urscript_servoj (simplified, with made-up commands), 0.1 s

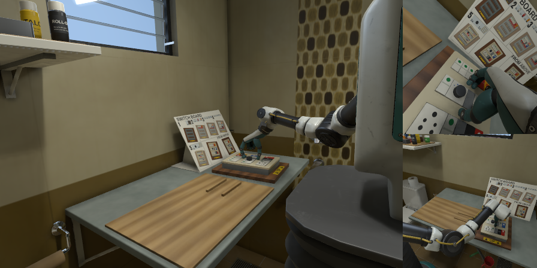R joints 31 46 64 54 -65 -25, 522 -578 69, 1 -1 -100, 100 6 1, 55, tips 15 12 124, 24 82 125, 6 81 125, -10 40 66, -21 39 60. Torso joints 365. Base. Camera 52 448 393, 59 -79 -18, -81 -59 -4
servoj([0.5370, 0.8074, 1.1089, 0.9419, -1.1370, -0.4286])
rq_move(110)
set_thumb([0.015, 0.012, 0.124])
set_index([0.024, 0.082, 0.125])
set_middle([0.006, 0.081, 0.125])
set_ring([-0.010, 0.040, 0.066])
set_little([-0.021, 0.039, 0.060])
set_torso([0.365])
set_base([0.000, 0.000, 0.0000])

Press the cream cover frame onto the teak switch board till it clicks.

servoj([0.5354, 0.7939, 1.0649, 0.9570, -1.1035, -0.4638])
rq_move(106)
set_thumb([0.015, 0.012, 0.125])
set_middle([0.006, 0.082, 0.125])
set_ring([-0.010, 0.041, 0.066])
set_base([0.000, 0.000, -0.0001])
